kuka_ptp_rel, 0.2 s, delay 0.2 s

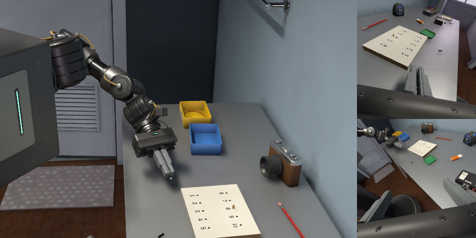R joints 73 40 -57 103 -67 31 -115, 484 -92 987, -22 83 -51, 98 19 -11, 110. L joints 106 138 -136 135 -23 12 -134, 265 414 834, 78 -46 -42, -50 -86 0, 4. Torso joints 649. Camera 860 -487 1533, -48 75 -45, 84 55 3

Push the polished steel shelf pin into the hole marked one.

L: PTP_REL {A1 -1.43, A2 -1.19, A3 2.10, A4 1.27, A5 -0.37, A6 -1.26, A7 7.28}
L: GRIP(0.4)
